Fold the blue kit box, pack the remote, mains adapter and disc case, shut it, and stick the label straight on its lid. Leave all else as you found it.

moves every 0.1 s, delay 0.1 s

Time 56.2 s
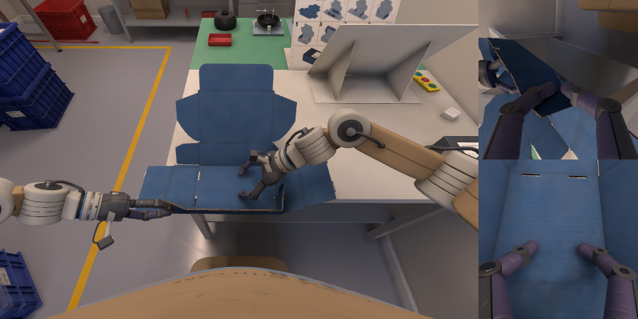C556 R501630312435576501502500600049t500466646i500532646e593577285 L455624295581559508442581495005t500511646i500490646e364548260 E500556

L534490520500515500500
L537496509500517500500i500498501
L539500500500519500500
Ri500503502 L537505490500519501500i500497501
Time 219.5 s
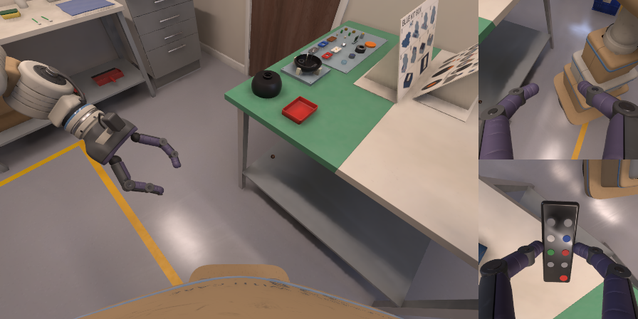C555 R623588268500600504402500518037t500473646i500526646e630500215 L461589299570567475466500406049t500533646i500467647e372535276 E500554

hold
B498498500
B497496501
B495493502
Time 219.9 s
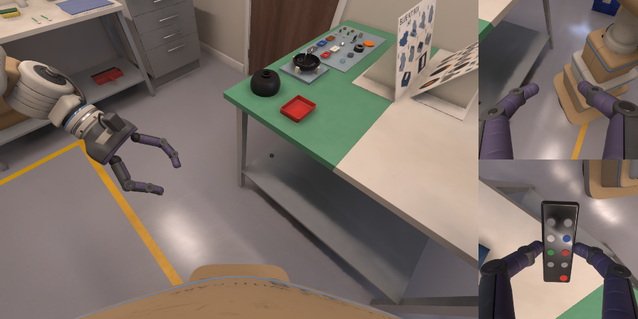C555 R624588268501600504402500518037t500473646i500526646e630500214 L461589299570567475466500406049t500533646i500467647e373535275 E500554

B492491502
B490488503
B488484504
B485481504
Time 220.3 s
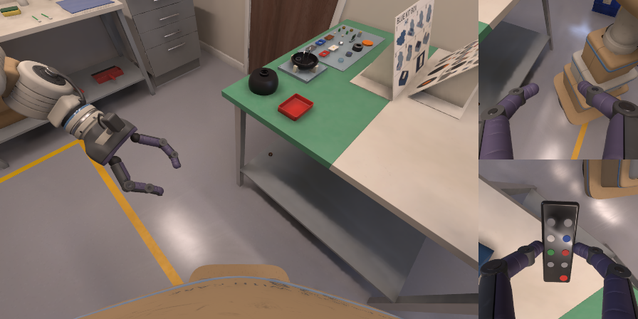C555 R624588268501600504402500518037t500473646i500526646e631500214 L461589298570567475466500406049t500533646i500467647e374535275 E500554

B482478504
B481476505
B479473506
B476471506
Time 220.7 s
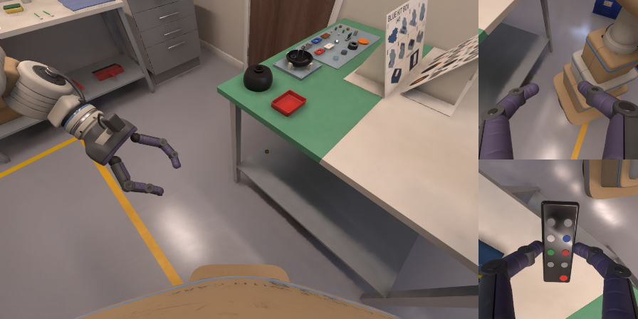C555 R624588268501600504402500518037t500473646i500526646e630500214 L461589298570567475466500406049t500533646i500467647e372535275 E500554

B474468507
B473466507
B471464508
B469462508
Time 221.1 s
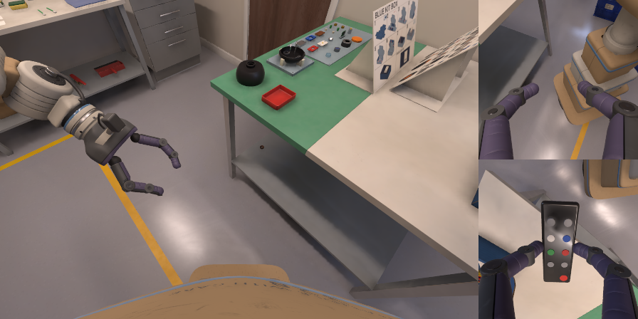C555 R624588268501600504402500518037t500473646i500526646e630500214 L461589298570567475466500406049t500533646i500467647e373535275 E500554

B468460508
B466457509
B465456510
B463454510
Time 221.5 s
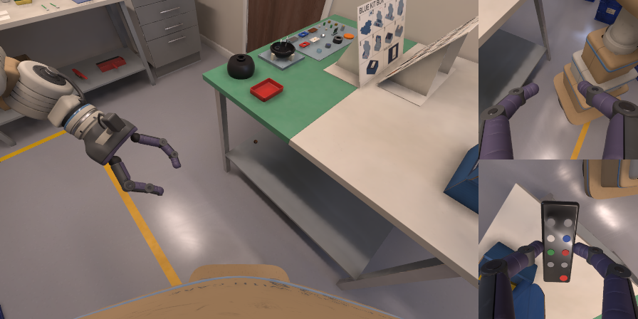C555 R624588268501600504402500518037t500473646i500526646e632500213 L461589298570567475466500406049t500533646i500467647e375535273 E500554

B462452510
B461451510
B461451510
B459449511
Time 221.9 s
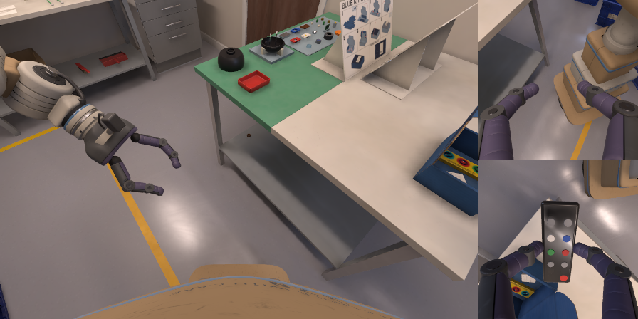C555 R624588268501600504402500518037t500473646i500526646e630500214 L461589298570567475466500406049t500533646i500467647e373535275 E500554

B459449511
B459449511
B458447511
B458447511
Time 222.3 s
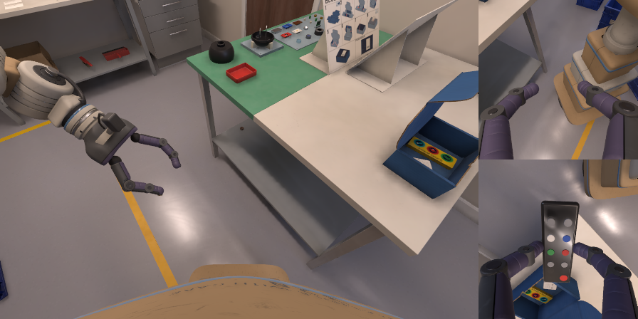C555 R624588268501600504402500518037t500473646i500526646e633500213 L461589299570567475466500406049t500533646i500467647e375535273 E500554

B458446512
B458448511
B459449511
B458447511
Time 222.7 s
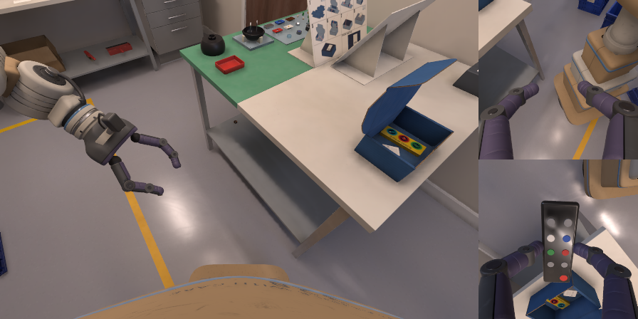C555 R624588268501600504402500518037t500473646i500526646e633500213 L461589299570567475466500406049t500533646i500467647e375535273 E500554

B459449511
B459449511
B461450511
B461451510
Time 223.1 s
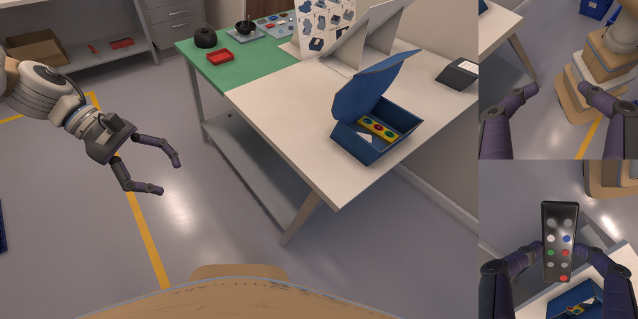C555 R624588268501600504402500518037t500473646i500526646e632500213 L461589299570567475466500406049t500533646i500467647e375535273 E500554

B462452510
B464454510
B465456509
B466458509
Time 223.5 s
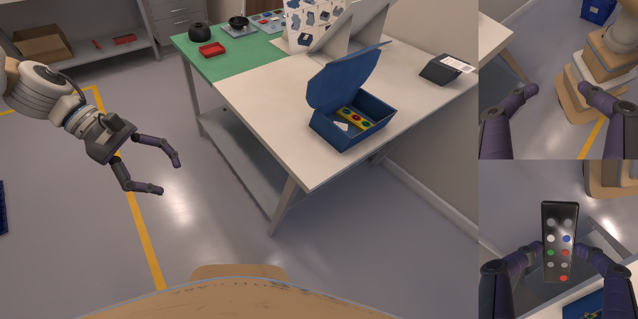C555 R624588268500600504402500518037t500473646i500526646e630500215 L461589299570567475466500406049t500533646i500467647e372535276 E500554

B468460509
B469461508
B471464507
B472465507
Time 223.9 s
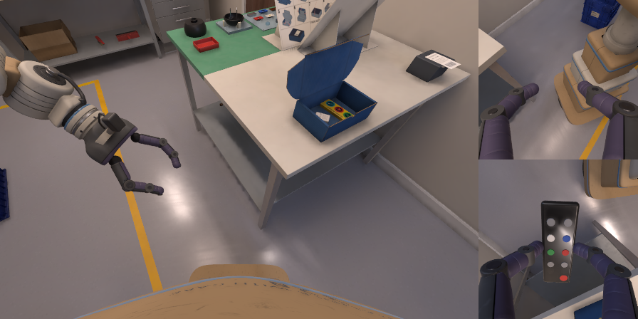C555 R624588268501600504402500518037t500473646i500526646e632500213 L461589299570567475466500406049t500533646i500467647e374535274 E500554

B474468507
B477471507
B478473506
B481476505
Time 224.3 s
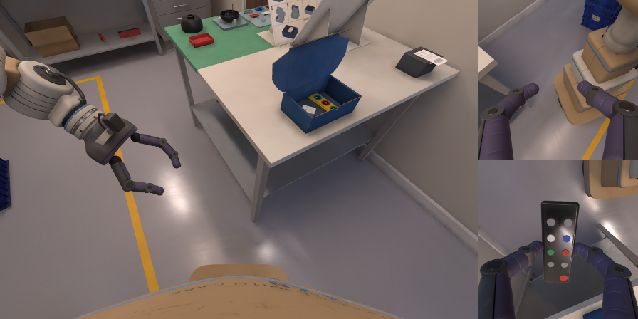C555 R624588268500600504402500518037t500473646i500526646e630500215 L461589299570567475466500406049t500533646i500467647e372535276 E500554

B483479504
B485481504
B487484504
B489487503
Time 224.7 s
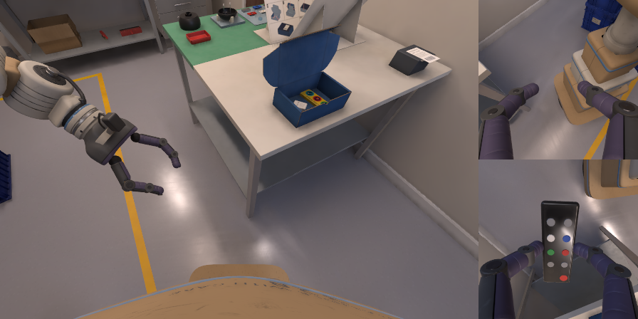C555 R624588268501600504402500518037t500473646i500526646e630500214 L461589299570567475466500406049t500533646i500467647e373535275 E500554

B492490502
B494493501
B497496501
hold
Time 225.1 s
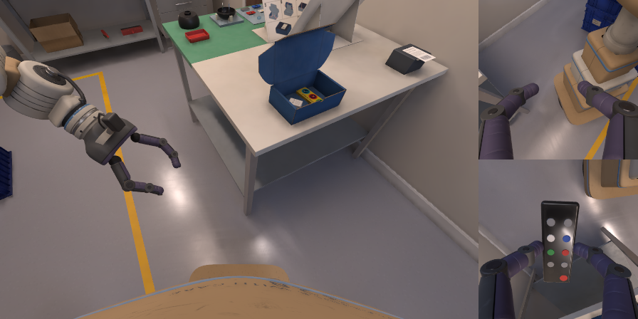C555 R623588268500600504402500518037t500473646i500526646e630500215 L461589299570567475466500406049t500533646i500467647e372535276 E500554

hold
hold
hold
hold
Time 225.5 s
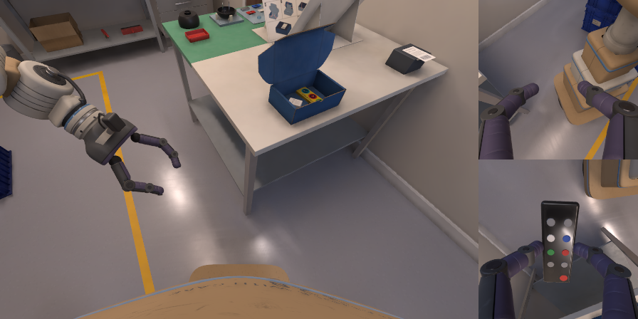C555 R624588268501600504402500518037t500473646i500526646e630500214 L461589298570567475466500406049t500533646i500467647e372535276 E500554

B501497501
B504492504
B507486508
B510479512
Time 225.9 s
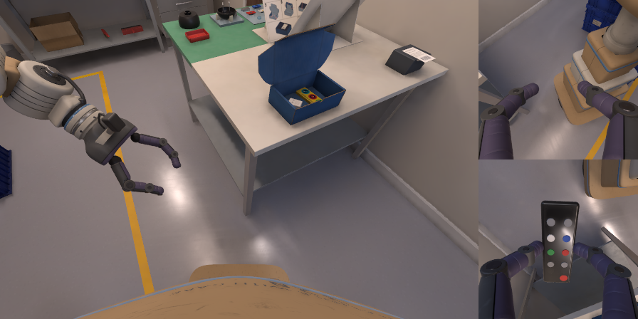C555 R624588268501600504402500518037t500473646i500526646e631500216 L461589299570567475466500406049t500533646i500467647e374535276 E500554

B514471515
B517466518
B520459521
B522454524
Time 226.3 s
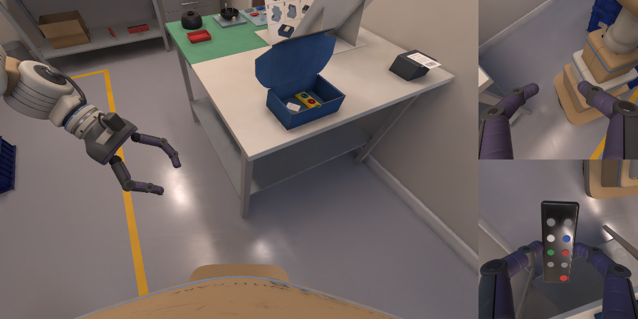C555 R624588268501600504402500518037t500473646i500526646e630500215 L461589299570567475466500406049t500533646i500467647e373535276 E500554

B525450526
B527446529
B529442531
B531438533
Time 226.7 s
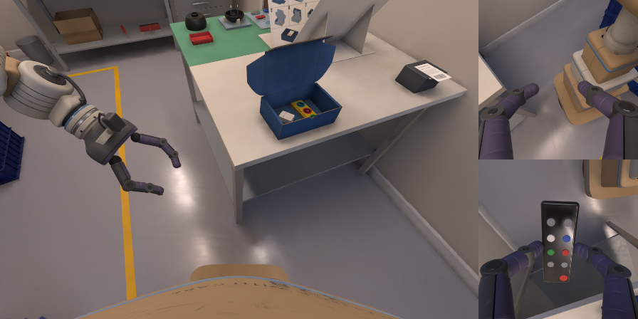C555 R624588268501600504402500518037t500473646i500526646e630500215 L461589299570567475466500406049t500533646i500467647e373535276 E500554

B532436534
B533434535
B533435535
B534433536
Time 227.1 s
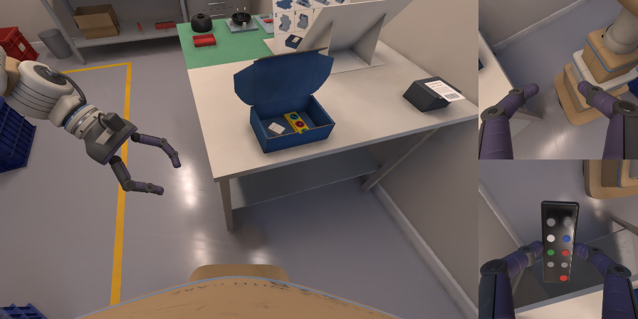C555 R624588268500600504402500518037t500473646i500526646e633500218 L461589299570567475466500406049t500533646i500467647e375535276 E500554

B534433535
B533434534
B531439532
B531439533
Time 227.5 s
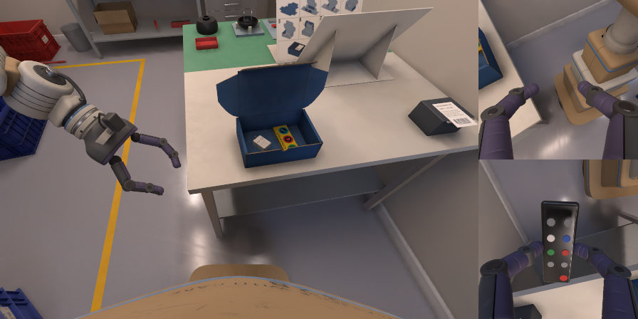C555 R624588268500600504402500518037t500473646i500526646e633500218 L461589299570567475466500406049t500533646i500467647e375535276 E500554

B528444530
B527447528
B524452525
B521457523
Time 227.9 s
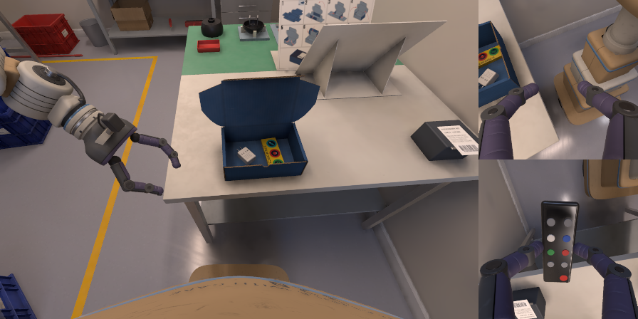C555 R623588268500600504402500518037t500473646i500526646e632500217 L461589298570567475466500406049t500533646i500467647e374535275 E500554

B518463520
B515469516
B512475513
B509482510
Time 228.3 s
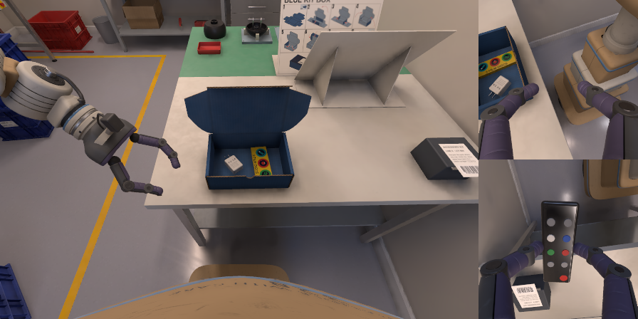C555 R623588268501600504402500518037t500473646i500526646e630500215 L461589298570567475466500406049t500533646i500467647e373535275 E500554

B506489506
hold
hold
hold
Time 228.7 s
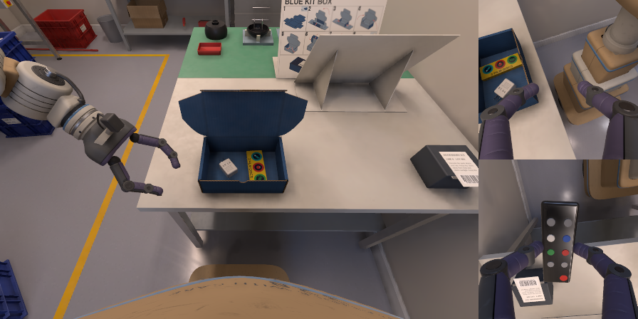C555 R623588268501600504402500518037t500473646i500526646e629500214 L461589298570567475466500406049t500533646i500467647e372535275 E500554

hold
hold
hold
hold
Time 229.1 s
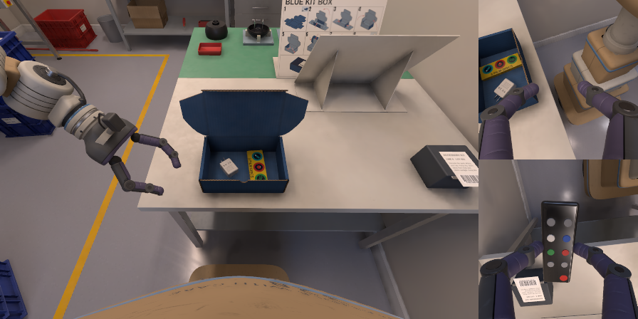C555 R624588268500600504402500518037t500473646i500526646e630500214 L461589299570567475466500406049t500533646i500467647e372535276 E500554

hold
R482501508503504510500
R465504517505509521500
R458505521505509525500
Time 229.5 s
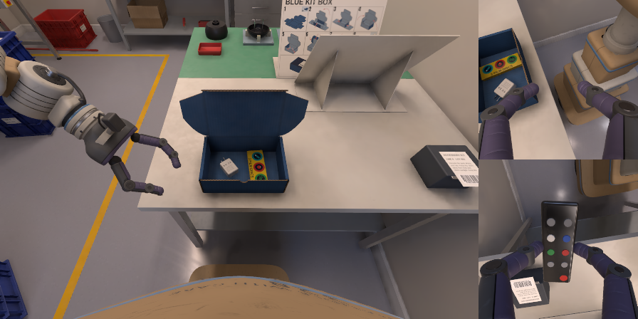C555 R616589272487599507404485524037t500473646i500526646e632504214 L461589299570567475466500406049t500533646i500467647e372535276 E500554

R458505521503507524500
R457505522501504523500t500514495i500481495
R457506522499502521500
R456506523498499518500
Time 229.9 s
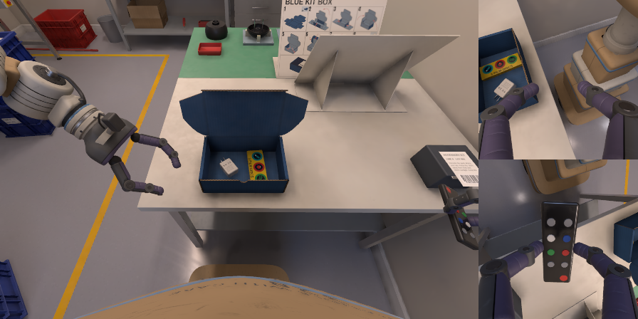C555 R598592281457589510416455530036t500474645i500527646e638515220 L461589299570567475466500406049t500533646i500467647e372535276 E500554

R456506522497497515500
R457506522497496512500
R456506523496495510500e499579555
R456505522496493506500e487568563
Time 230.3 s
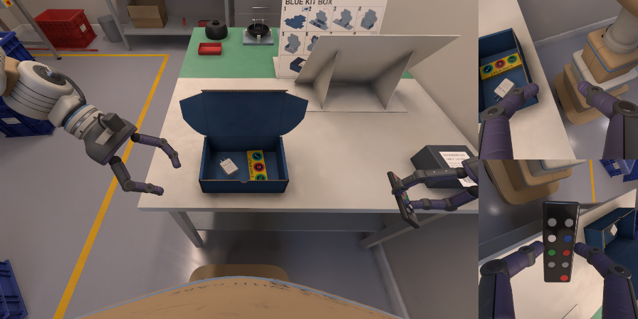C555 R577595292439579501424441528036t500474645i500527647e641540238 L461589298570567475466500406049t500533646i500467647e372535275 E500554

R454505523496490502500e479538566
R454505523497490498500e475512564
R454505523498490495500e471498561
R455505522500490493500i500479494e466492559
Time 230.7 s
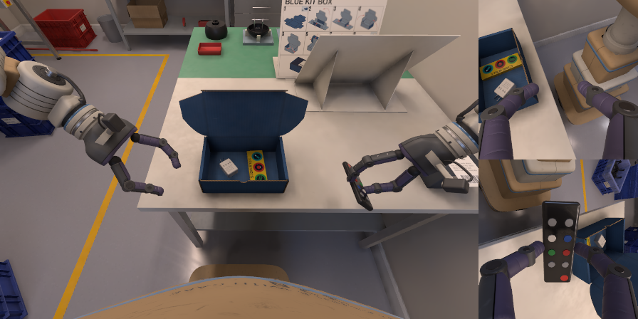C555 R560598300441580490420444520036t500474645i500527647e631549264 L461589298570567475466500406049t500533646i500467647e372535275 E500554

R454505522502491491500e461485557
R455504521504492488500e456479552
R454504521505493485500e447472551
R454505521508494484500e443466543
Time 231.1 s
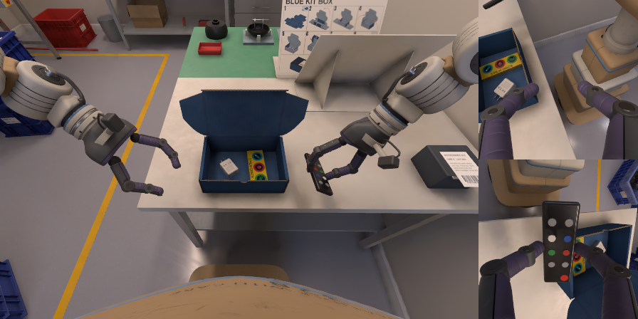C555 R542601310457589486410457508036t500474645i500527647e613541286 L461589298570567475466500406049t500533646i500467647e372535275 E500554

R453506521510494483500e435463537
R454505521513495482500e429463529
R455505520515497481500e421463519
R454506520519498481500e413465509
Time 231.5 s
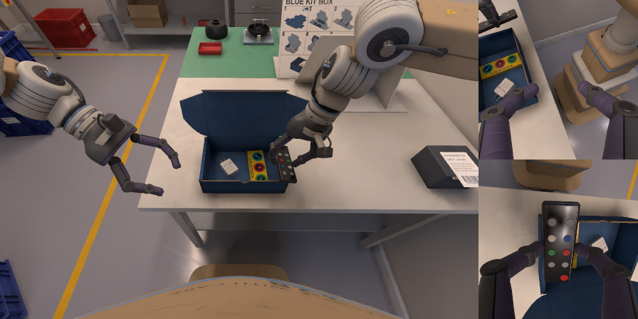C555 R523604319483598499402483496036t500474645i500527647e583525299 L461589298570567475466500406049t500533646i500467647e373535275 E500554

R457506518519499482500e413471498
R472502511513499489500e442483494
R490500503
R500500499502500501500
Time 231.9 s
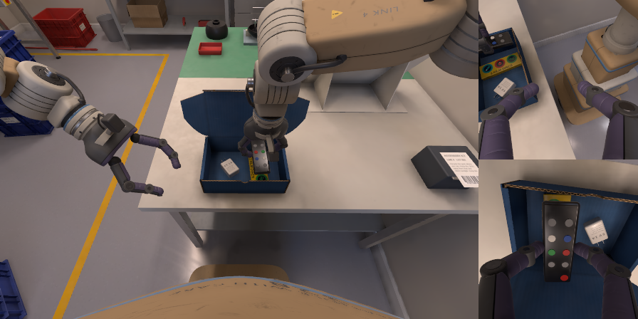C555 R513605326500599517400501493036t500474645i500527647e560517298 L462589298570567475466500406049t500533646i500467647e373535275 E500554

Rt500512497
hold
hold
hold
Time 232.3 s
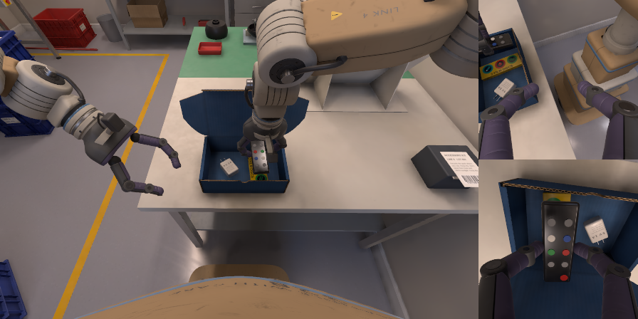C555 R512606326499598517400501493037t500474646i500527647e560517298 L461589298570567475466500406049t500533646i500467647e373535275 E500554

R502499498
R503499497
hold
R502499498
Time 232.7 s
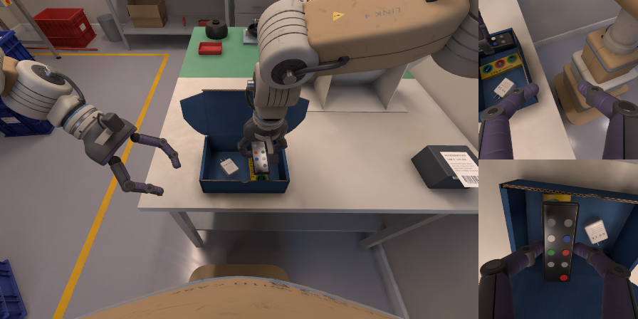C555 R513606325499598517400501493037t500474646i500527647e560517298 L461589298570567475466500406049t500533646i500467647e373535275 E500554

hold
R501499499
R501502502499500500500
R501508508
R501515510
R501523505
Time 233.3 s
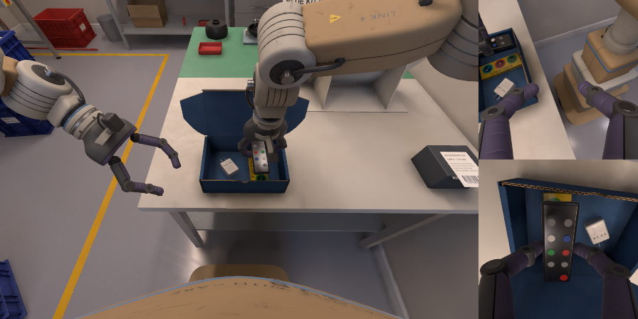C555 R512608328499599516400501493037t500474646i500527647e559520298 L461589298570567475466500406049t500533646i500467647e373535275 E500554

R501527501500500500500
R501528500
R501525500
R501522499
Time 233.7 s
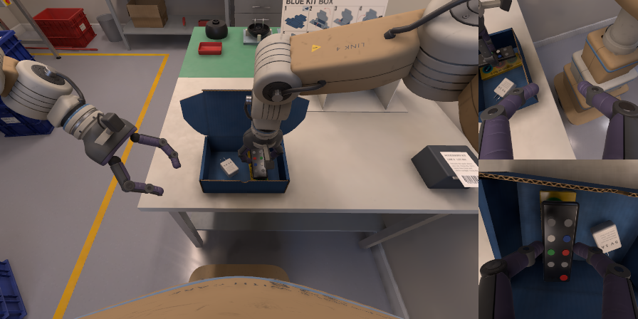C555 R512620329500599516400501493037t500474646i500527647e557528299 L461589298570567475466500406049t500533646i500467647e373535275 E500554

R501515499
R501510499499500500500
R501506499498500500500t500507498i500488497
Rt500501500i500499500
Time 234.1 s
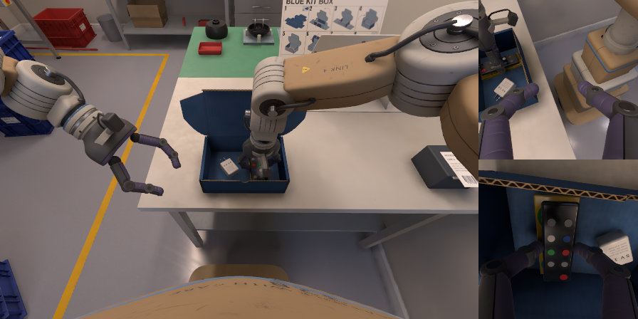C555 R513627329500599515400501493037t500474646i500527647e556532300 L461589298570567475466500406049t500533646i500467647e373535275 E500554

Rt500498500i500502500
Rt500496500i500504500
hold
hold
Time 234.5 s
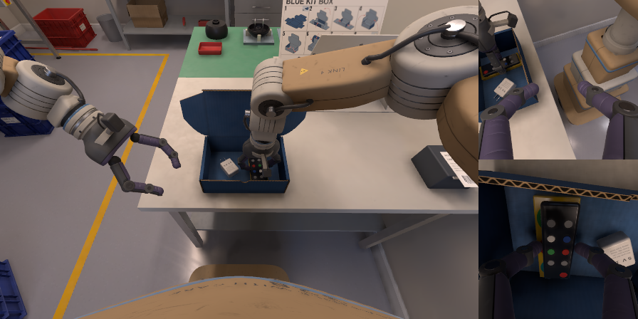C555 R512627329500599514400501493043t500470646i500530647e556532300 L461589298570567475466500406049t500533646i500467647e373535275 E500554

Rt500499500i500502500
Ri500501500
R502496499t500499500
R502491499
R501481498
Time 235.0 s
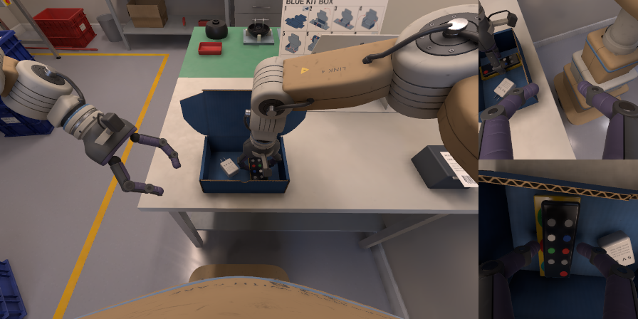C555 R513625329500599514400501493047t500468646i500531647e557531300 L461589298570567475466500406049t500533646i500467647e373535275 E500554

R501467496502500500500e503478498
R501456493e505468496
R501452488501500500500
R501460487
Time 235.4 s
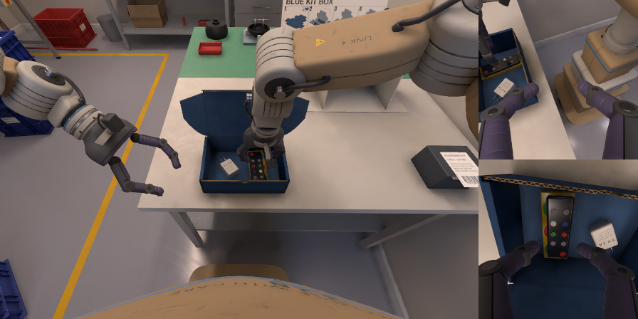C555 R512610327499599517400501493047t500468646i500531647e559520298 L461589298570567475466500406049t500533646i500467647e373535275 E500554

R501479492
R501493497
hold
hold
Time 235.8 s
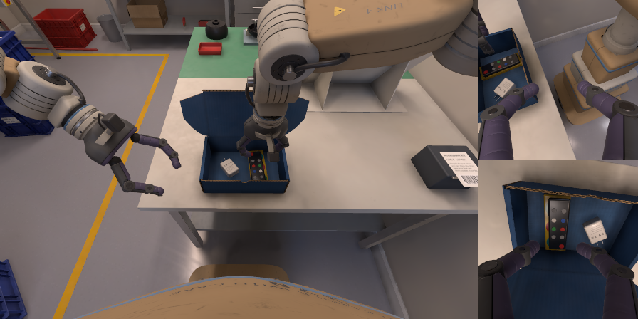C555 R513605325500599516400501493047t500468646i500531647e560516297 L461589298570567475466500406049t500533646i500467647e373535275 E500554

hold
hold
hold
R502499499
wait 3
R514496501501511511500t500505500i500494500 L498499510500496497500t500494500i500505500
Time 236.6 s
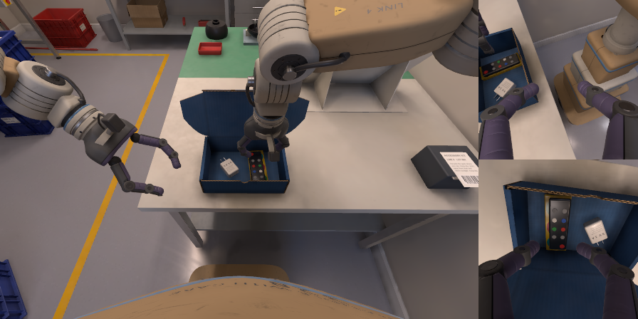C555 R513605325500599516400501493047t500468646i500531647e560516298 L461589298570567475466500406049t500533646i500467647e373535275 E500554

R527493503502521521500 L495500521500493494500
R535492505500526526500t500505500 L494500527500491493500t500494500i500505500
R535492505497526526500t500505500i500495500 L492500527501491493500t500495500i500505500
R534492506495526526500t500503500i500495499 L489500527501491493500i500505500
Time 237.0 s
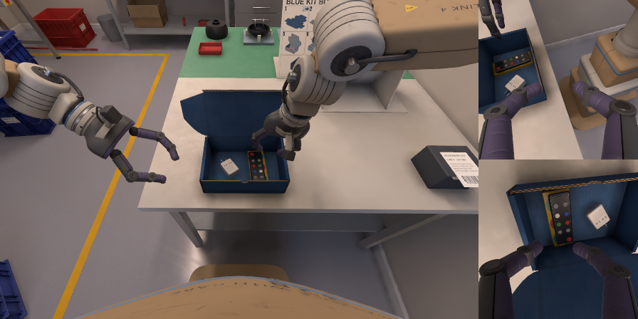C555 R523602327477595520406473521036t500473646i500526647e592522296 L459589307577561482475502403038t500527646i500472647e371538273 E500554

R533492505493524526500t500507498i500489497e569523471 L489501526500491493500t500497499i500504499
R533493506491523526500t500503500i500495499e561522466 L491501526500491492500t500489497i500514496
R534493506489522527500t500500501i500502501 L492501526500491492500t500499500i500501500
R534493507487521527500 L491500526500491492500t500502501i500499501e501507503
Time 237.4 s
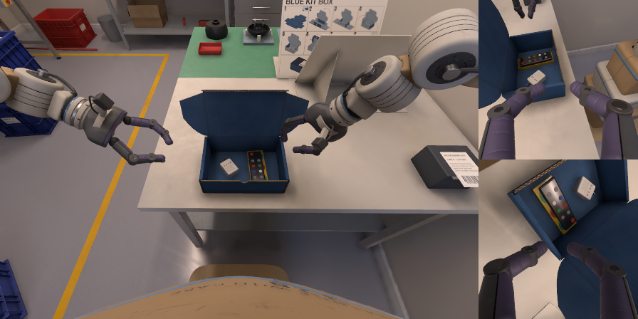C555 R535599330451584523435447555023t500479645i500518645e617531282 L455589319585552492488504401021t500519645i500481645e370541272 E500554

R533492508486520527500 L491500527500491492500
R532493510484518527500t500499500 L492501527500491492500
R530493511482516527500 L494501527500491492500t500501500
R528492515481515527500 L494501528500491491500
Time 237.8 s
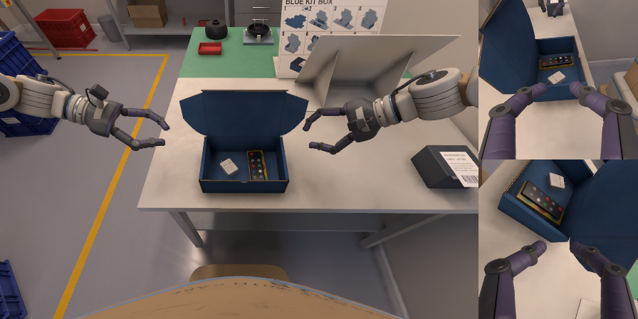C555 R550596335426563523481447582030t500476646i500523647e629539269 L451590333591541503502504400029t500523646i500478646e372545273 E500554

R524493519480514527500 L494501528500492491500
R515494524479512526500 L496501527499492491500
R507495528477509526500 L498501527499492491500
R500496530476507527500 L499502528500492491500
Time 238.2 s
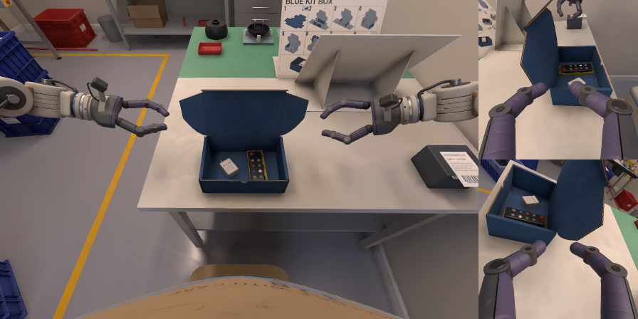C555 R556593343412542523510470595030t500476646i500523647e627547271 L449591344595530512512502401029t500523646i500478646e376551277 E500554

R496496528477506525500 L500502526500492492500
R495497517486504516500 L500500515500495495500
R497498505495502506500 L500498504
hold
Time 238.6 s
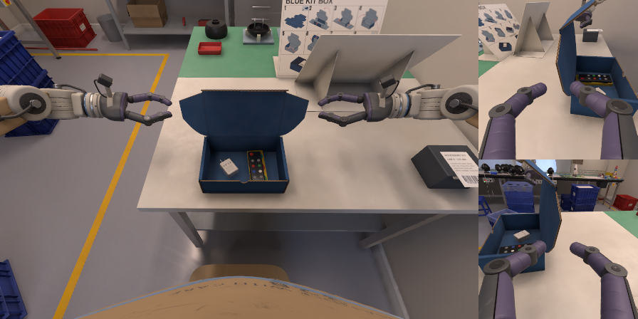C555 R556591352404521520521500598030t500476646i500523647e619554278 L449591353596521520520500402029t500523646i500478646e380555279 E500554

L500498498500499500500
L500499499
hold
hold
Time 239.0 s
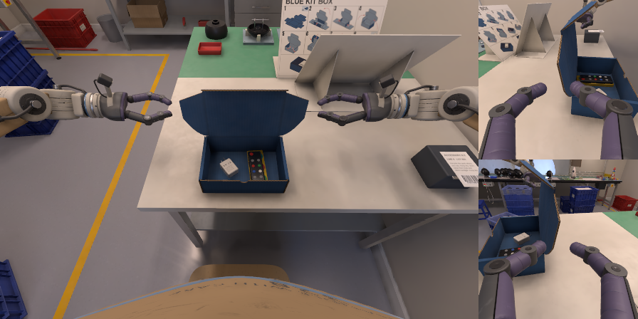C555 R556591353404521521521500598030t500476646i500523647e619554278 L449591353596521520521500402029t500523646i500478646e380556279 E500554

hold
R498498499 L501498498
L502497498
hold
